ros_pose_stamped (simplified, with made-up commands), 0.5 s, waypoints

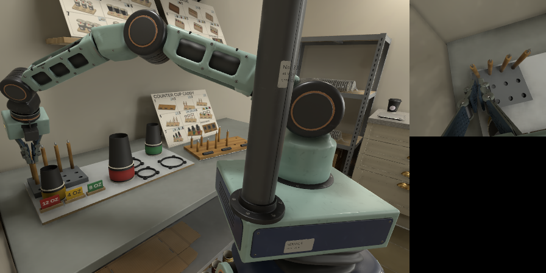R 363 718 127, 40 30 -87, 60 -80 0, 5. Camera -369 276 445, 93 -16 -33, -16 -99 4
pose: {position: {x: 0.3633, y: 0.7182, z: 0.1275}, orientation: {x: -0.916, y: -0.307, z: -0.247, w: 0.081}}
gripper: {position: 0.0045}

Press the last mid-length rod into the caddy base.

pose: {position: {x: 0.3658, y: 0.7126, z: 0.1603}, orientation: {x: -0.916, y: -0.307, z: -0.247, w: 0.081}}
gripper: {position: 0.0000}
